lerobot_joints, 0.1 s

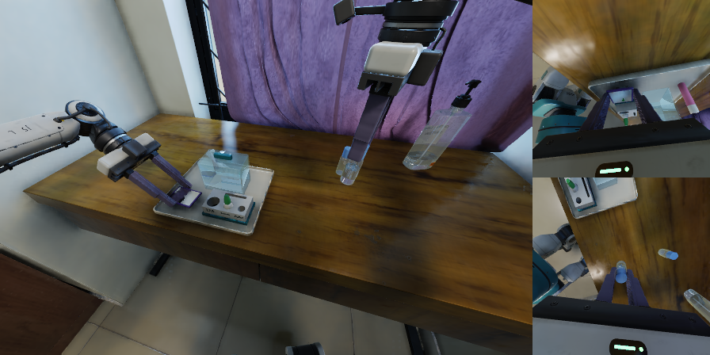R joints 124 44 -93 98 -63 106 11, 420 -215 193, 1 0 -100, 71 -71 0, 24. L joints 93 43 -100 62 -39 90 82, 504 191 28, -30 -64 -71, 91 -41 0, 55. Torso joints 154. Base. Head -6 42. Camera 153 -9 380, 74 -8 -67, -10 -99 0
{"right_j1.pos": 123.7, "right_j2.pos": 44.3, "right_j3.pos": -93.4, "right_j4.pos": 97.7, "right_j5.pos": -63.1, "right_j6.pos": 106.1, "right_j7.pos": 11.5, "right_grip.pos": 18, "left_j1.pos": 93.3, "left_j2.pos": 42.7, "left_j3.pos": -99.9, "left_j4.pos": 62.4, "left_j5.pos": -39.4, "left_j6.pos": 89.8, "left_j7.pos": 82.4, "left_grip.pos": 43, "t1.pos": 154.3, "forward.pos": 0.0, "left.pos": 0.0, "turn_left.pos": 0.0, "pan.pos": -6.0, "tilt.pos": 42.0}

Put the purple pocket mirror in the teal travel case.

{"right_j1.pos": 123.7, "right_j2.pos": 44.3, "right_j3.pos": -93.4, "right_j4.pos": 97.8, "right_j5.pos": -63.1, "right_j6.pos": 106.1, "right_j7.pos": 11.5, "right_grip.pos": 0, "left_j1.pos": 94.9, "left_j2.pos": 43.3, "left_j3.pos": -99.3, "left_j4.pos": 63.9, "left_j5.pos": -39.6, "left_j6.pos": 90.2, "left_j7.pos": 83.4, "left_grip.pos": 39, "t1.pos": 154.4, "forward.pos": -0.1, "left.pos": 0.0, "turn_left.pos": 0.0, "pan.pos": -6.1, "tilt.pos": 41.9}
